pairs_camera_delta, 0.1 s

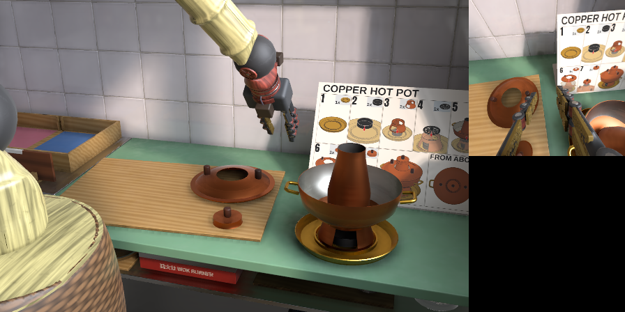R 109 -65 1250, 25 45 86, 93 12 -34, 42. Camera 1419, -3 -92 -39

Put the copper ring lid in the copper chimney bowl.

position x=-32 y=+15 z=+48 rotation rx=+0.4 ry=-4.0 rz=-1.5 grip=-8
